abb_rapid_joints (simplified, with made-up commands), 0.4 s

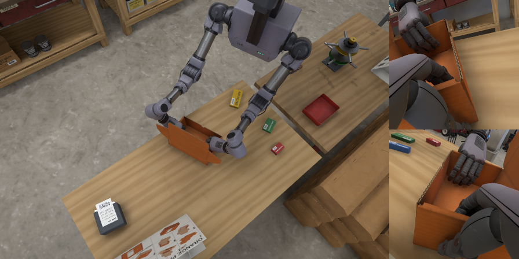R joints 38 3 65 50 -108 -65, 536 -163 833, -30 13 -95, 14 99 10, 20, tips 18 28 127, 22 62 123, 5 65 122, -13 68 120, -33 70 110. L joints 30 -9 76 38 -106 -62, 507 62 819, -25 -13 -96, -14 99 -10, 46, tips 15 -16 124, 23 -77 125, 5 -77 125, -13 -77 122, -35 -78 109. Torso joints 440. Base. Camera 1096 181 2190, -40 -18 -90, -50 87 5
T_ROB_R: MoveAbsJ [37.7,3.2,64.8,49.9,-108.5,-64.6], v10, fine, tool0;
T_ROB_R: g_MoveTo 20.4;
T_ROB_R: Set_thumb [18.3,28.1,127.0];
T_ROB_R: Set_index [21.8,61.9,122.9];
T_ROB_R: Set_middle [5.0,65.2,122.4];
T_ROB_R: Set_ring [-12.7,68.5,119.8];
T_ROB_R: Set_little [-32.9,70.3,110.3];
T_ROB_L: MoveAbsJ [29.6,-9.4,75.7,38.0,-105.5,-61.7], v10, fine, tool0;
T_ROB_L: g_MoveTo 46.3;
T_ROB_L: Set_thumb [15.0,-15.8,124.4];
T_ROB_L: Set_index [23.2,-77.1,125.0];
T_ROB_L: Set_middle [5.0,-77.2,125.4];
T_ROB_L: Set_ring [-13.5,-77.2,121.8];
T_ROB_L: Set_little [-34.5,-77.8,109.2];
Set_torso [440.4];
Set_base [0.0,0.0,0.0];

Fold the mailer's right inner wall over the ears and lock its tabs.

T_ROB_R: MoveAbsJ [37.2,3.2,65.6,50.2,-108.4,-64.1], v10, fine, tool0;
T_ROB_R: g_MoveTo 0.0;
T_ROB_R: Set_thumb [23.3,65.6,114.7];
T_ROB_R: Set_index [20.3,39.8,111.4];
T_ROB_R: Set_middle [5.0,43.7,109.4];
T_ROB_R: Set_ring [-11.0,44.8,108.5];
T_ROB_R: Set_little [-28.1,46.9,105.1];
T_ROB_L: MoveAbsJ [29.8,-8.8,73.3,39.4,-105.7,-60.8], v30, fine, tool0;
T_ROB_L: Set_thumb [15.1,-15.7,124.1];
T_ROB_L: Set_index [23.5,-77.2,125.0];
T_ROB_L: Set_middle [5.0,-77.3,125.3];
T_ROB_L: Set_ring [-13.7,-77.6,121.4];
T_ROB_L: Set_little [-34.6,-77.3,109.4];
Set_base [0.1,0.0,0.0];
